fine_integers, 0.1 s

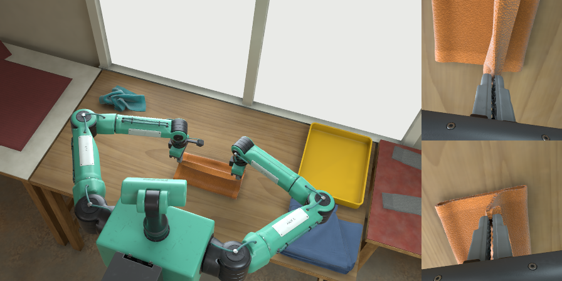R 557 -141 101, -1 0 -100, -100 0 1, 4. L 550 129 102, -1 0 -100, -100 1 1, 3. Base. Camera -481 -323 1780, 56 17 -81, 33 -94 3
55740,-14130,10088,22104,-22184,-77,436,55021,12891,10242,22100,-22261,-83,261,0,0,0

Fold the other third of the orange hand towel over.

57636,-14184,8296,22119,-22208,-34,634,56792,12902,8453,22113,-22264,-29,0,8,-5,-2
